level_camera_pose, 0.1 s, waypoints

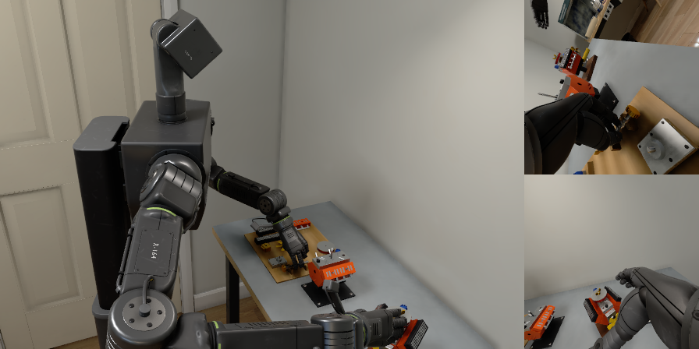R 217 666 717, -2 58 81, 100 -1 2, 81, tips 12 -21 97, 17 101 98, 3 101 98, -11 101 96, -23 96 79. L 125 907 1190, 29 95 13, -39 0 92, 4, tips 13 -30 104, 21 -47 106, 6 -47 105, -8 -33 52, -17 -33 47. Base. Camera 940, 1 45 89, 100 -2 0
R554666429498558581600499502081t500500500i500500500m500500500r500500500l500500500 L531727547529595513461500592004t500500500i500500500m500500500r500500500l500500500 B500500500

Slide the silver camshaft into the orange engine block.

R554666429498559581600500502081t499501501i500499500m500500501l500501499 L531723547529595513461499592001t501492498i498506498m499503499r500500498l500500498
